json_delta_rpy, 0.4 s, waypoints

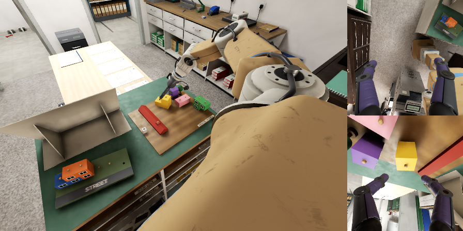R 474 -587 113, 49 10 -86, -20 98 1, 74, tips 0 -46 146, 0 45 147. L 382 425 630, 0 0 -100, 0 -100 0, 126, tips 0 75 146, 0 -74 147. Base. Head -56 49. Camera 60 -67 665, 37 -55 -75, -83 -56 0

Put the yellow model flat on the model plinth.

{"right": {"position": {"x": -1.1, "y": 1.7, "z": -18.2}, "rotation": {"roll": -0.6, "pitch": 0.2, "yaw": 0.0}, "grip": 0.51, "thumb": {"thumb_x": 0.0, "thumb_y": 5.0, "thumb_z": 0.0}, "index": {"index_x": 0.0, "index_y": -5.0, "index_z": 0.0}}, "left": {"position": {"x": -0.2, "y": 0.2, "z": 0.0}, "rotation": {"roll": -0.1, "pitch": 0.0, "yaw": 0.0}}}
